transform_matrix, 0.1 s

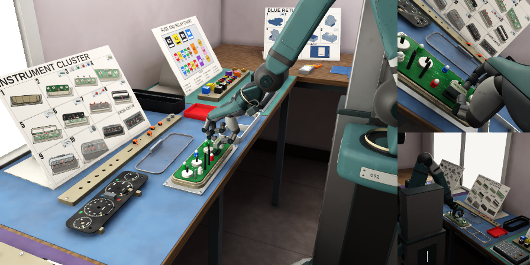R 86 -422 48, 4 -5 -100, -3 -100 5, 3, tips 18 34 106, 18 59 107, 6 45 63. Base. Camera 929 -98 514, -82 -38 -43, -41 91 -1
matrix: 0.999 -0.027 0.038 0.086 -0.026 -0.999 -0.047 -0.422 0.039 0.046 -0.998 0.048; gripper: 0.003; thumb: 0.018 0.034 0.106; index: 0.018 0.059 0.107; middle: 0.006 0.045 0.063
base: 0.000 0.000 0.000

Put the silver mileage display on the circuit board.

matrix: 0.999 -0.034 0.042 0.083 -0.033 -0.999 -0.037 -0.422 0.043 0.036 -0.998 0.035; gripper: 0.000; thumb: 0.018 0.040 0.103; index: 0.020 0.052 0.104; middle: 0.006 0.044 0.064
base: 0.000 0.000 0.001
